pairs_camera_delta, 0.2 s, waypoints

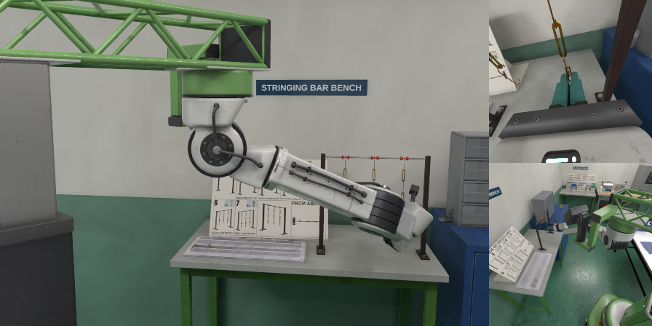R 498 180 1566, 15 12 98, 99 2 -15, 7. Base. Camera 1337, 0 -99 -14

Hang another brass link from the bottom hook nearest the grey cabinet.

position x=-1 y=+1 z=-6 grip=-7 | base forward=+0 left=+0 turn_left=+0.0
